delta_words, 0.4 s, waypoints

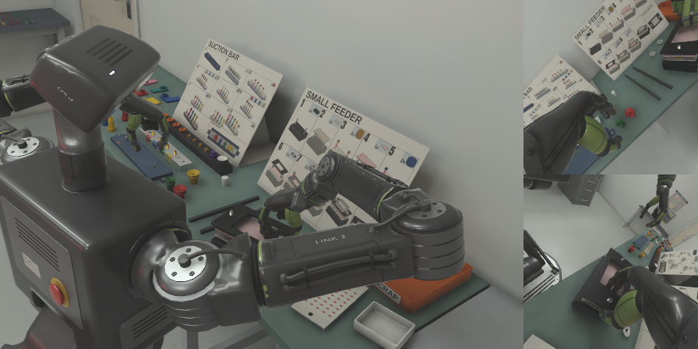R 70 668 891, -1 100 1, -80 -1 59, 36, tips 15 22 124, 24 73 126, 6 73 125, -9 40 59, -21 41 54. L -251 597 1154, 0 100 1, -92 0 -40, 41, tips 15 -19 124, 24 -74 125, 7 -75 125, -10 -40 66, -21 -39 60. Base. Camera 1563, 2 50 87, 100 -5 0

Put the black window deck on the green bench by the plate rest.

R up 6 tipaway 1 tipleft 1 close 15t502524493i499485497m499487496r499501498l500501497 L right 0 cw 1 open 1t500501500i500500500r500500500l501500499 B500500501
